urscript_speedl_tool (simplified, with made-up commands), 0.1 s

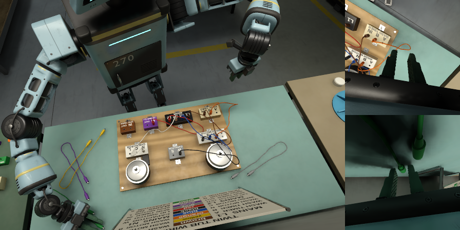R -348 910 -7, 69 65 -30, 40 0 92, 23. L 236 681 549, -7 99 13, 89 1 45, 23. Base. Camera 916, -4 88 48, 100 5 0

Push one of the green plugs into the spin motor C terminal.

right: speedl(in_tool([0.008, 0.000, 0.007, 0.00, 0.00, 0.00]), a=5)
right: rq_move(202)
left: speedl(in_tool([0.000, 0.000, 0.000, 0.00, 0.00, 0.00]), a=5)
left: rq_move(202)
set_base([0.000, 0.000, 0.00])
